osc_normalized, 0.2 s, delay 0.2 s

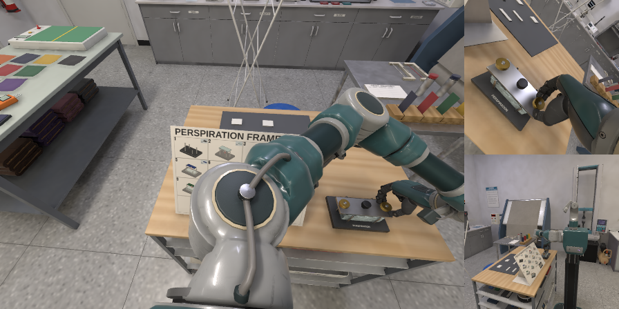R -402 -377 76, -1 0 -100, 27 -96 0, 26, tips 15 26 124, 24 67 126, 6 67 125, -10 40 66, -21 39 59. Base. Head -86 50. Camera 52 -82 639, 5 -64 -77, -100 -7 0

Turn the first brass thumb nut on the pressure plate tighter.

[0.000, 0.000, -0.002, 0.000, 0.000, 0.000, 0.87, 0.015, 0.115, -0.054, -0.011, -0.036, -0.025, -0.006, -0.035, -0.024, 0.001, -0.001, -0.015, 0.001, 0.000, -0.016, 0.000, 0.000, 0.000, 0.000, 0.000]
